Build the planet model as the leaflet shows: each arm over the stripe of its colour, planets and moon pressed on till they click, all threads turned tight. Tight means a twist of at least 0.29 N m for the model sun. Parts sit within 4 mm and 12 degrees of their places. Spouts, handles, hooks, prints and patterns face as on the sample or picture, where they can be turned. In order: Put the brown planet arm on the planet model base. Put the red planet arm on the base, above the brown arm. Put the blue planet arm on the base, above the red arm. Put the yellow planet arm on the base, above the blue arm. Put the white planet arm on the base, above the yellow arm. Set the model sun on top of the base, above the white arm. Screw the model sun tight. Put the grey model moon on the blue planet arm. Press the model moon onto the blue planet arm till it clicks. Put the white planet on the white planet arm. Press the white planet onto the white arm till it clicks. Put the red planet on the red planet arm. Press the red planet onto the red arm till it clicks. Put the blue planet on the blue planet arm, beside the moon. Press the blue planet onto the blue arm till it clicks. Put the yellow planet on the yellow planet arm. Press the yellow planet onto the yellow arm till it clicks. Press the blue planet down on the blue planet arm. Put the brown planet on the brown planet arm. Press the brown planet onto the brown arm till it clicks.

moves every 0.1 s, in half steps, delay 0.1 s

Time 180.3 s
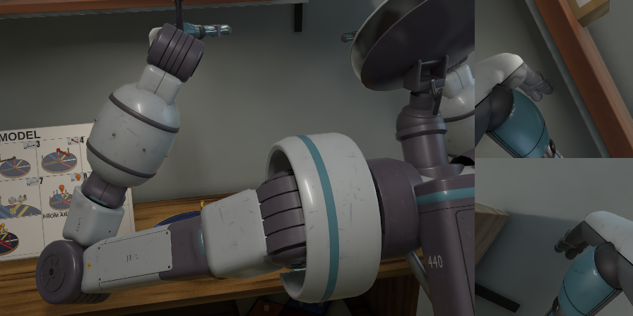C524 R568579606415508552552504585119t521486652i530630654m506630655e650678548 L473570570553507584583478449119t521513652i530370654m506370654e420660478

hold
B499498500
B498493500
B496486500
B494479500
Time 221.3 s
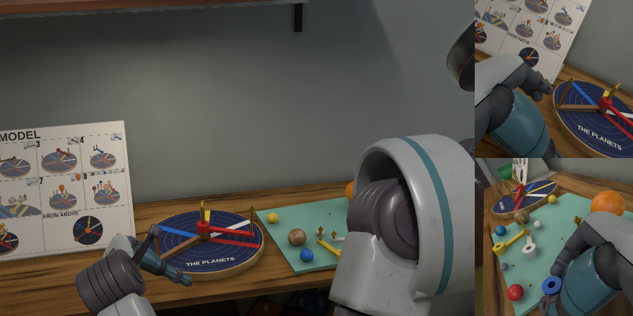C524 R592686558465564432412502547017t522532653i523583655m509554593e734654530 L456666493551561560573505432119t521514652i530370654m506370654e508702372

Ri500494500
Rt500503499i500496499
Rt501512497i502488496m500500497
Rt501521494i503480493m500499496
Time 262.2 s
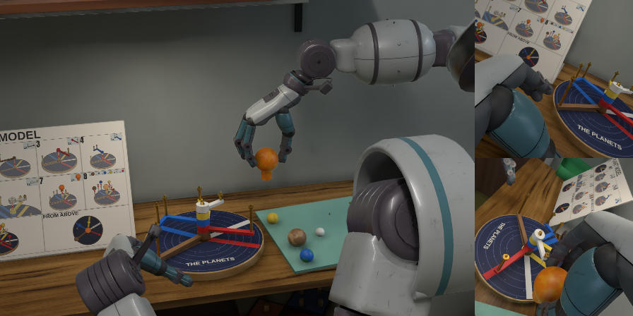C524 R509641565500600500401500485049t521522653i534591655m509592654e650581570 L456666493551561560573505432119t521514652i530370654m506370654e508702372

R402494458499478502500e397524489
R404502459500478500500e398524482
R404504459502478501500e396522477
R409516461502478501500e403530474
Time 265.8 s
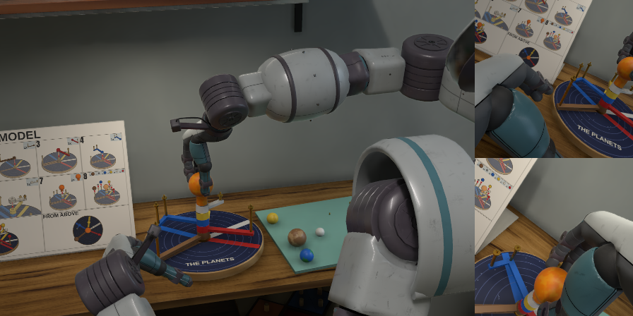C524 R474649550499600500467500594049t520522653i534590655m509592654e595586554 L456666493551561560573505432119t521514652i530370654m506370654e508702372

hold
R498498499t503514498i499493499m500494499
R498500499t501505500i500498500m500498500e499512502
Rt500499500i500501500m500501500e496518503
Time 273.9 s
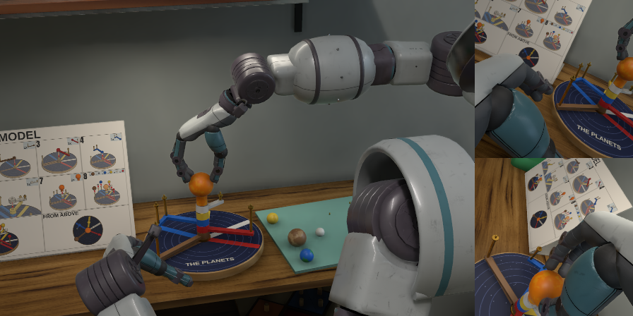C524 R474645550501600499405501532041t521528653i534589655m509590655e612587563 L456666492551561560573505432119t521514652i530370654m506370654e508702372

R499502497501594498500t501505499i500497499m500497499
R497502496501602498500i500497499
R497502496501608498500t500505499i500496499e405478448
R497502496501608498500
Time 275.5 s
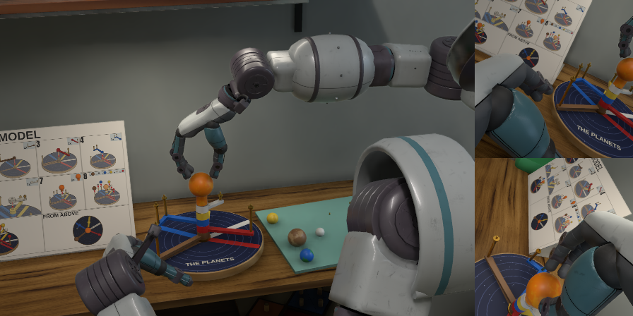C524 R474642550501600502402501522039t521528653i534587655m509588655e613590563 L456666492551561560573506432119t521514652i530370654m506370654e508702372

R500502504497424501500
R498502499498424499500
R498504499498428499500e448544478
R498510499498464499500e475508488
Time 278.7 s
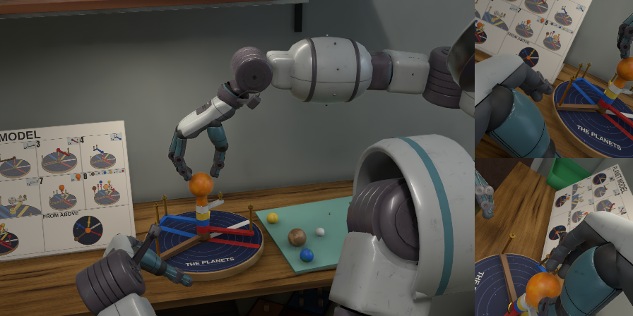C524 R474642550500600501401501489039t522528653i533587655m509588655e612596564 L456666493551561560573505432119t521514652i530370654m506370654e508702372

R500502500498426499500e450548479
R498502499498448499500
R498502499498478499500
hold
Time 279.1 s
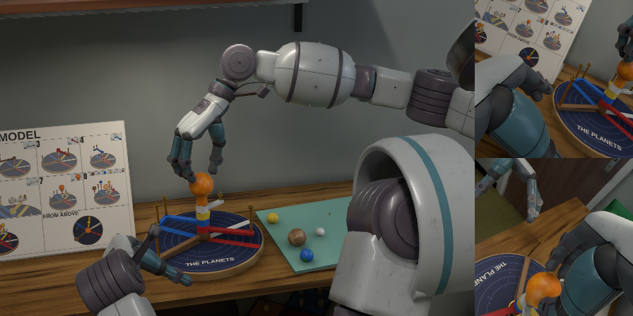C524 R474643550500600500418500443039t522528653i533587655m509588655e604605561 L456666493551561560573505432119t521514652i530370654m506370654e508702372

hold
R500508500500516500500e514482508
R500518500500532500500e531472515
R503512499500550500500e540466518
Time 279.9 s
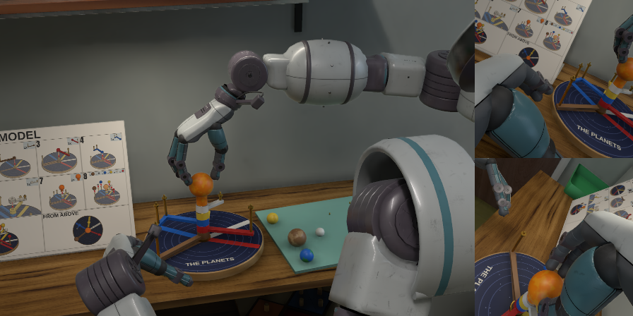C524 R474645550501600500402501479042t521527653i533589655m509589655e612594563 L456666493551561560573505432119t521514652i530370654m506370654e508702372

R502502501502570501500e497492496
R500502500502576501500e483530498
R500502500500586500500i499499500e467518489
R498502499500594500500t500502499m500497499
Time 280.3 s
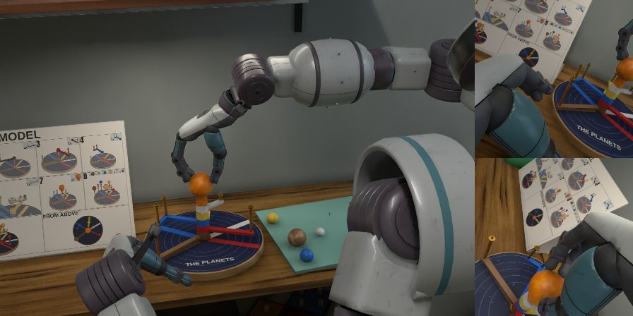C524 R474645550500600500407500538041t521527654i534588654m509589655e612591563 L456666492551561560573505432119t521514652i530370654m506370654e508702372

R499500497503600499500
R497502496504606497500e412468449 Le498500499
R497502496501610498500m499497500
R497498496501594498500t501503500i500498500e411488442
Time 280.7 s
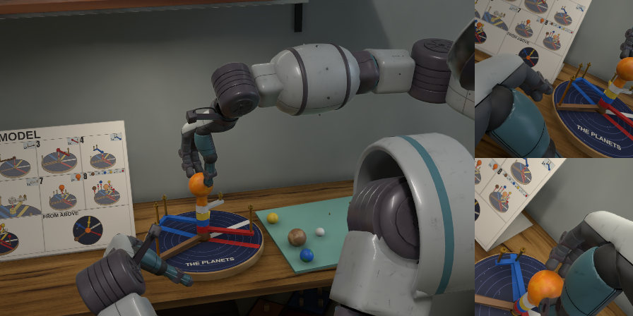C524 R474645550500600499456501590040t521528653i534588654m509588654e599588556 L456666493551561560573505432119t521514652i530370654m506370654e508702372

R499490497502540496500
R501484498504480497500
R504488500501430498500t500501500e558494536
R505496503500402500500t500499500i500501500e585510553
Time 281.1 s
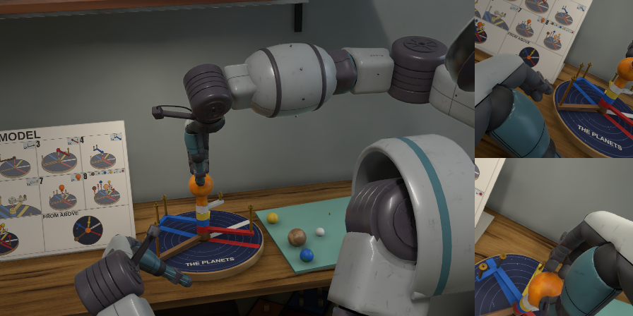C524 R474643550500600500491500600037t522530653i534587654m508587655e590586551 L455666492551561560573505432119t521514652i530370654m506370654e508702372

R503498504500396500500t500498500m501501500
R501500503499398502500m501502500e579518543
R500502500499408502500e565500531
R502498501499418502500e546498521
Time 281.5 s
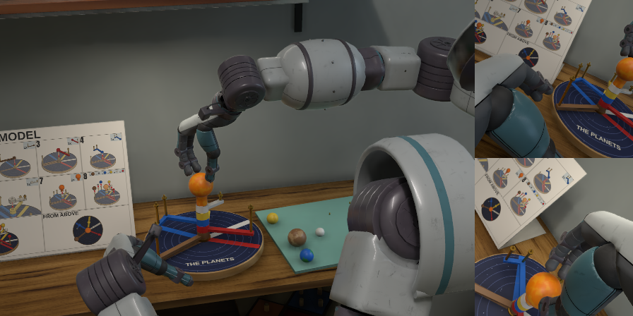C524 R474643550502600501424501564038t522529653i534587654m509587654e606588560 L456666493551561560573505432119t521514652i530370654m506370654e508702372

R500498500497422501500e532518516
R500502504497426501500e518534512
R498500504497428501500
R499500502497428501500
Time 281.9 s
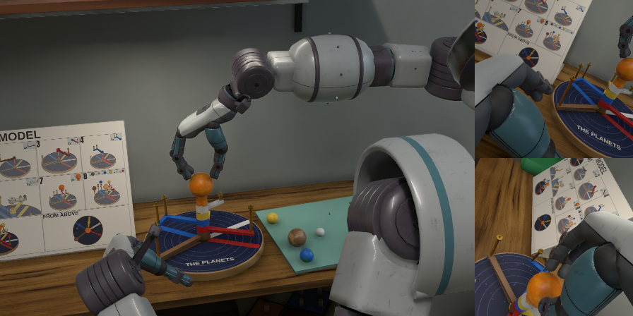C524 R474642550501600501402501518039t521528653i534587654m509588654e613590563 L456666492551561560573506432119t521514652i530370654m506370654e508702372

R499502502497426501500e469564494
R499504502498424499500
R498504499498434499500e452538480
R498512499498474499500e482504492
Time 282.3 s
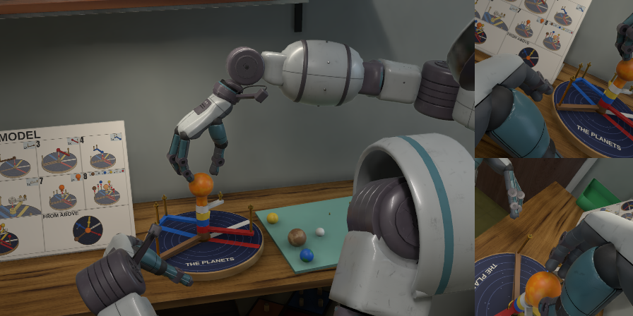C524 R474642550500600501406500465039t521528653i534587654m509588654e608603562 L456666493551561560573505432119t521514652i530370654m506370654e508702372

R500516500498518499500e517468507
R503510499500548500500e538450514
R503504499500564500500e542436511
R501502498500572500500
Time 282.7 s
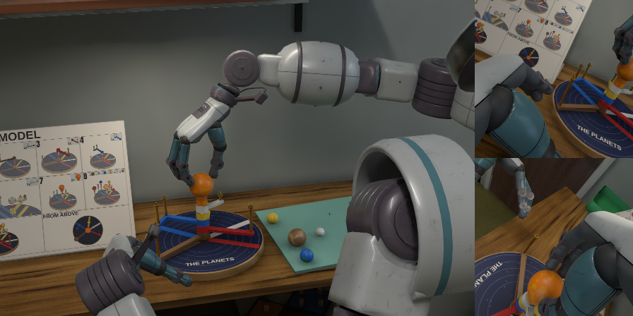C524 R474645550500600500410501456041t521527653i534588654m509588654e609598563 L456666493551561560573505432119t521514652i530370654m506370654e508702372

R500502500499572502500
R501502498499570502500t500501501e509454496
R503502499500570500500t500502501m499498500e498498499
R500502500502576501500e480534498 Le499500502
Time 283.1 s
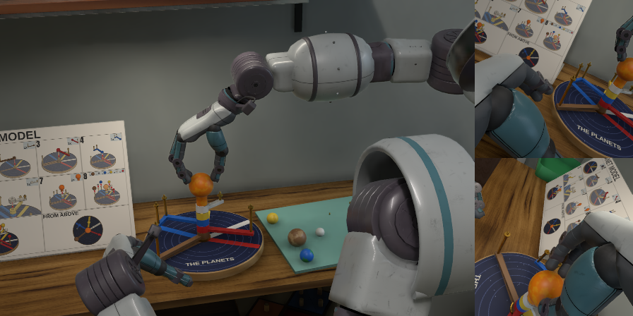C524 R474645550500600500400501506041t521527653i534588654m509589655e613585563 L456666492551561560573505432119t521514652i530370654m506370654e508702372

R500502500502584501500e463550493
R498500499500592500500m500497499
R498500499501598498500t500502499i499498500
R497502496504604497500m500497499e414472448
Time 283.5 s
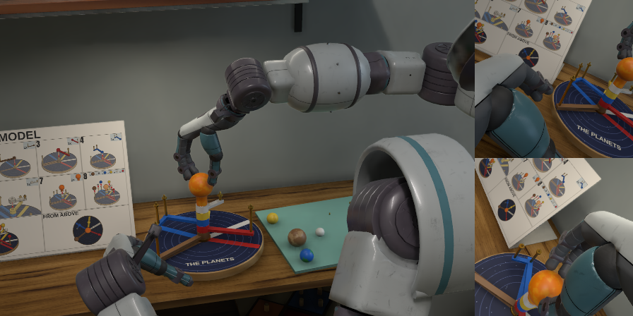C524 R474645550500600499426501567041t521527654i534589654m508589655e607591561 L456666493551561560573505432119t521514652i530370654m506370654e508702372

R497502496503610499500t501502499
R497498496503594499500e415490444
R497490496502540496500m501498500
R501484498502480496500
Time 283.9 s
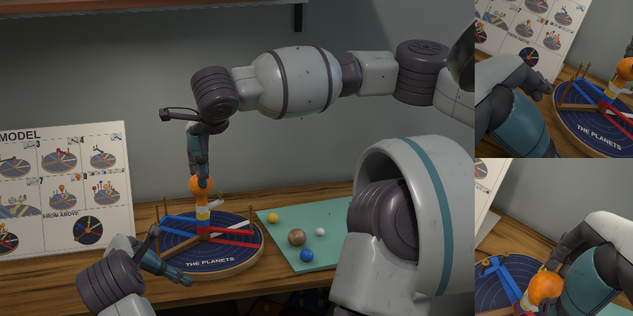C524 R474644550499600499491501600040t521528653i533588655m508588654e590588551 L456666492551561560573505432119t521514652i530370654m506370654e508702372

R503488499501430498500i501500500e561498538
R504494502500402500500t500499500e585512553
R504498502500392500500m500501500e587520553
R501502503499394502500e585496540
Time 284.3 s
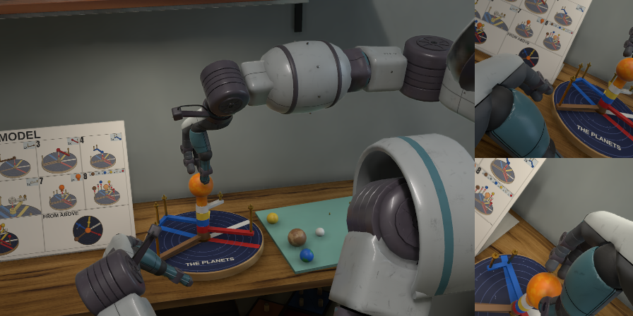C524 R474642549501600500453500588037t522529653i534587655m509586654e598587556 L456666492551561560573506432119t521514652i530370654m506370654e508702372

R499500502499406502500e567488528 Le503496499
R502496501497416501500e546512521 Le501496498
R502504501497420501500e529536518
R498500504496424503500
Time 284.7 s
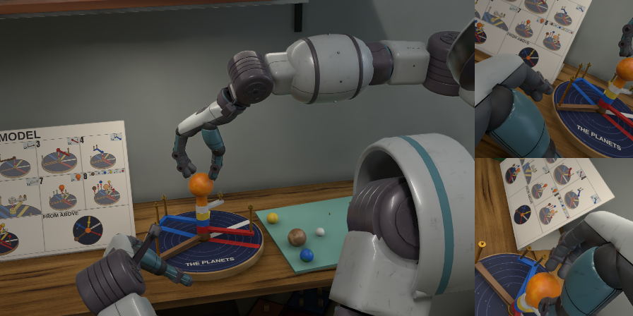C524 R475642549502600501407501536039t521528653i534587655m509587654e611587562 L456666492551561560573505432119t521514652i530370654m506370654e508702372

R498500504496428503500e496556507
R499502502497428501500
R499502502498426499500
R500502500498424499500
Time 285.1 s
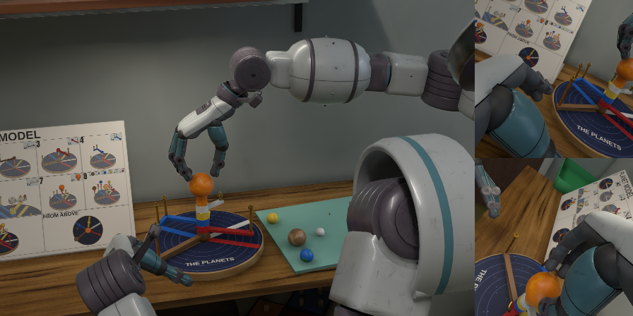C524 R474642550500600501402500482039t521528653i534587655m509587654e612598564 L456666493551561560573505432119t521514652i530370654m506370654e508702372

R498506499498440499500e458532481
R498514499498482499500e489498494
R500516500500526500500e522478510
R503508499500554500500e537462516
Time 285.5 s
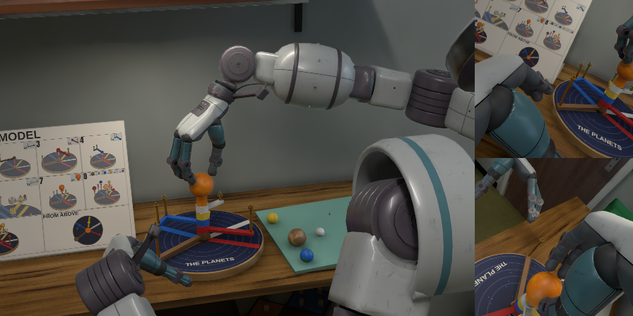C524 R474644550500600500415500447039t521528653i534587655m509587654e605604561 L456666493551561560573505432119t521514652i530370654m506370654e508702372

R503504499500566500500e541444513
R500502500500572500500m499499500
R500502500499572502500t500502500i499500500
R501502498499570502500e510472499
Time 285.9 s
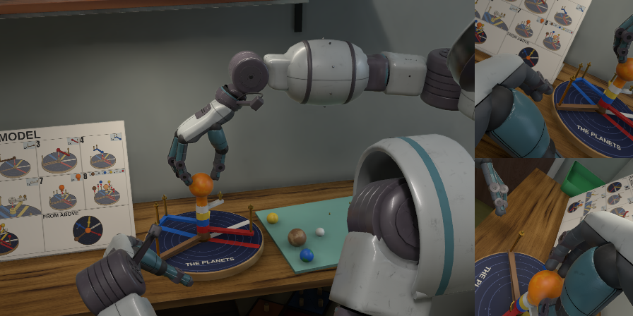C524 R474645550501600500401501489041t521527653i534588655m509589655e612593563 L456666492551561560573505432119t521514652i530370654m506370654e508702372

R502500501502570501500e491520500
R500500500502576501500m500498499e478522495
R498500499500584500500
R499502497500590500500t501502500i500498500m500498499
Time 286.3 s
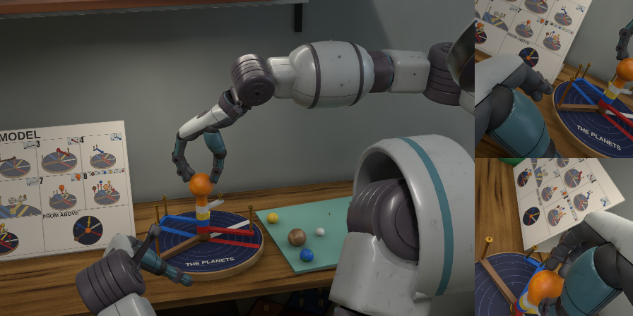C524 R474645550500600500409500541041t521528653i533589655m509589655e611592563 L456666493551561560573505432119t521514652i530370654m506370654e508702372

R497500496503598499500e429460459
R497500496503604499500
R497502496501608498500m501498500e403482440
R499498497501588498500
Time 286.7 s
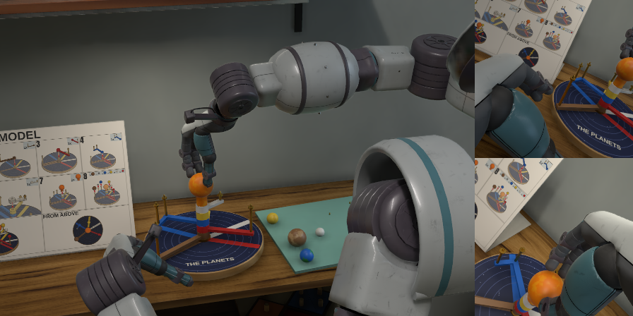C524 R474644550499600499458500591039t521528653i534588655m509588654e598586556 L456666493551561560573505432119t521514652i530370654m506370654e508702372

R499488497502534496500
R501484498502476496500
R502488501501428498500t500499500e559496537
R504496502500402500500m500501500e587506553
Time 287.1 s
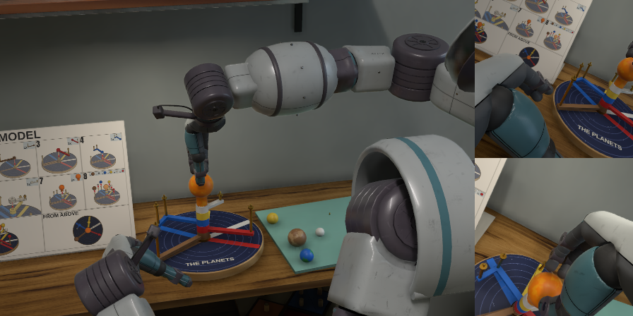C524 R474643549500600500490500599038t522529653i533587655m510587654e590584551 L455666492551561560573505432119t521514652i530370654m506370654e508702372

R504500502500396500500i500501500
R501502503499402502500e577522542
R499500502499410502500e562514532
R502498501499418502500e546502521 Le500496500
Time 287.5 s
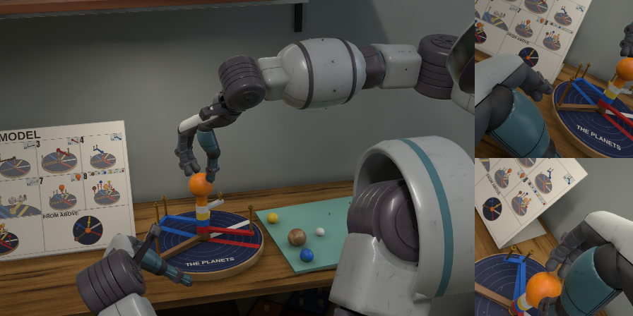C524 R474643550501600501423501564039t521528653i533588655m510588654e606587560 L456666493551561560573505432119t521514652i530370654m506370654e508702372

R502502501497422501500e532520517 Le500500500
R499500502497426501500e517530511
R499504502497428501500e502550508
R498500504497428501500
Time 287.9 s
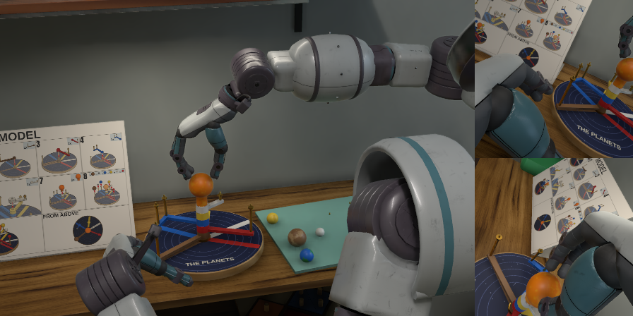C524 R475643550501600502401501511039t521528653i533588655m510588654e613590563 L456666492551561560573505432119t521514652i530370654m506370654e508702372

R499502502497426501500e471566495
R497502501497424501500
R498502499498430499500
R498502499498458499500
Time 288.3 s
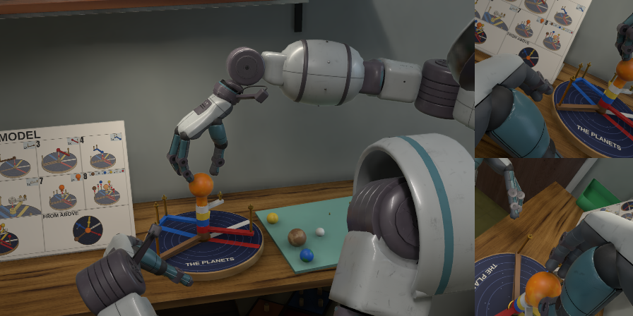C524 R474642550500600501409500458039t521528653i533588655m510588654e608602562 L456666493551561560573505432119t521514652i530370654m506370654e508702372

hold
hold
R503500499
R500504500500502500500e504490502
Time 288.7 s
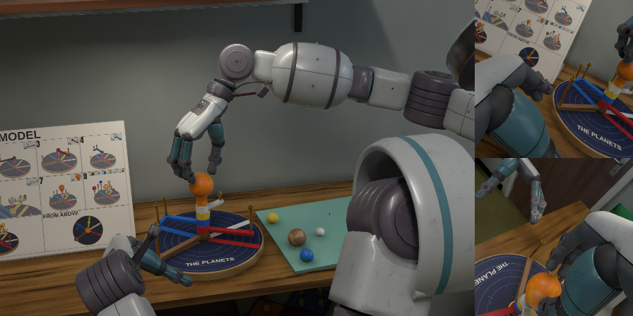C524 R474643550500600500418500442039t521528653i533588655m510588654e603606560 L456666493551561560573505432119t521514652i530370654m506370654e508702372

R500512500500516500500e516478509
R500516500500532500500e529474514
R503510499500550500500e537466516
R503504499500564500500m499500500e541446513
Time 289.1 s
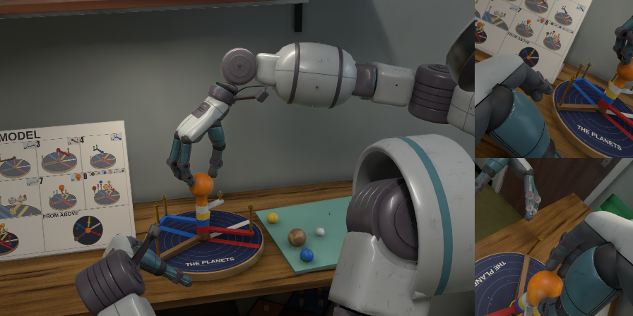C524 R474645550500600500412500452040t521528653i533588655m510588654e606602562 L456666493551561560573505432119t521514652i530370654m506370654e508702372

R501502498500570500500i500499500
R500502500499572502500m499498500
R500502500499570502500t500502500i500498500e510458499
R503502499502570501500e496502498 Le500500500
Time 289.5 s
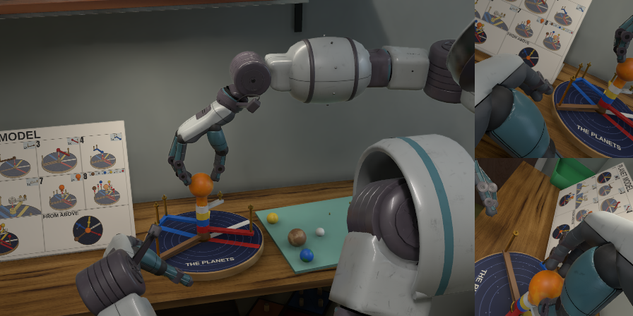C524 R474645550501600500400501500042t521527653i534589655m509589655e613589563 L456666492551561560573505432119t521514652i530370654m506370654e508702372

R500502500502576501500i500498499m500498499e479534497
R500502500500584500500m501497499
R500500500501590498500m501497499
R499500497503598499500
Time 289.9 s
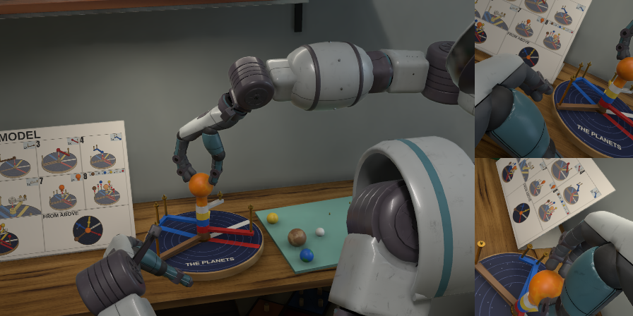C524 R474645550500600499411500546041t521528653i534588655m509589655e610591562 L456666493551561560573505432119t521514652i530370654m506370654e507703372

R497502496503604499500i499498500m500497500
R499502497501610498500t501502500e403480440
R499498497502594496500m500496499
R499490497502540496500
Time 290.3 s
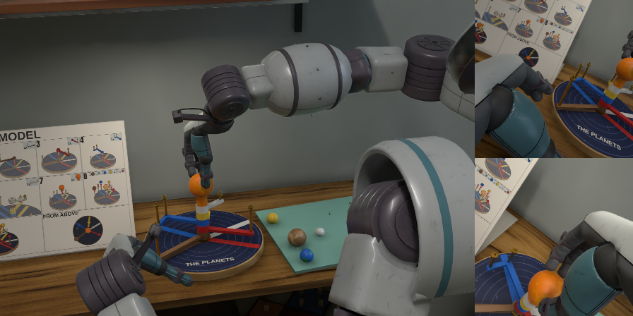C524 R474645550499600499465501594040t521528653i534588654m509589655e594585553 L456666493551561560573505432119t521514652i530370654m506370654e507702372

R499484497502480496500m499497499
R503488499501430498500e556494535
R504494502500404500500t500500499i500501500e583510553
R504498502500398500500t500499500m500501500e589524554
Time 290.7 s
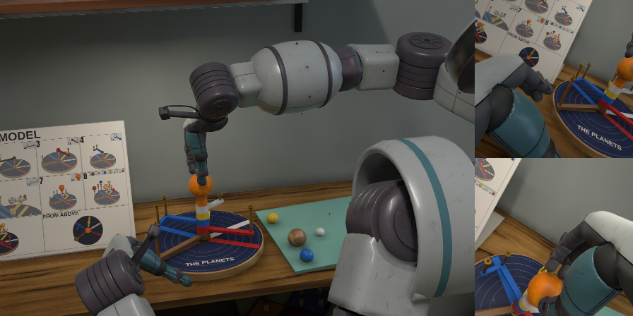C524 R474643549501600500471500596037t522529653i533586654m509586654e594584552 L456666492551561560573505432119t521514652i530370654m506370654e508702372

R502502501499400502500m500502500e579520543
R499502502499408502500e566516534
R501500503497418501500e547504522 Le497500501
R502502501497422501500e530520516
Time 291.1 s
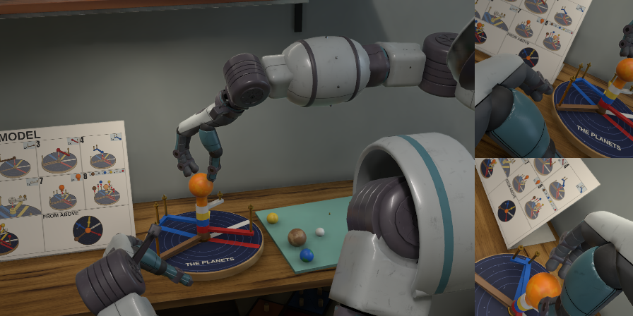C524 R474642550501600501415500552039t522528653i533588654m509587654e609587561 L456666493551561560573506432119t521514652i530370654m506370654e508702372

R498496504496426503500e517524511
R499502502497428501500
R500498504497428501500
R499502502497426501500e472568496
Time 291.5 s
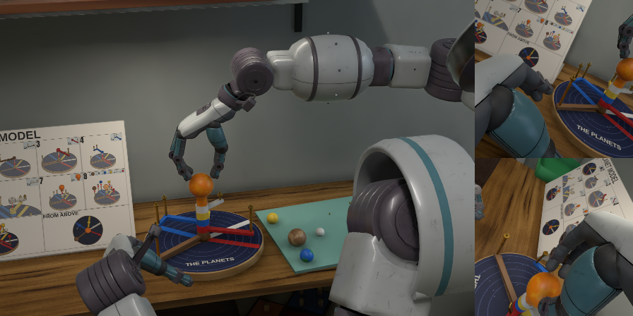C524 R474642550501600501400501500039t522528653i533588654m509587654e613592564 L456666493551561560573505432119t521514652i530370654m506370654e508702372

R499504502498424499500
R498504499498432499500e452540480
R498512499498470499500e478508490
R498516499500514500500e513472505
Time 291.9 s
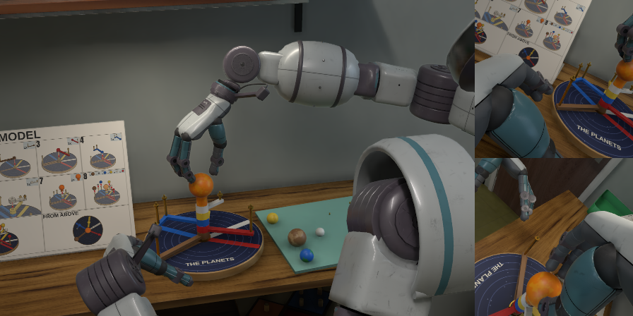C524 R474643550500600500414500449039t522528653i533588654m509587654e605604561 L456666493551561560573505432119t521514652i530370654m506370654e508702372

R503512499500546500500e536448513
R503504499500564500500e542436512
R500502500500570500500
R500502500499570502500i501499500m501499500
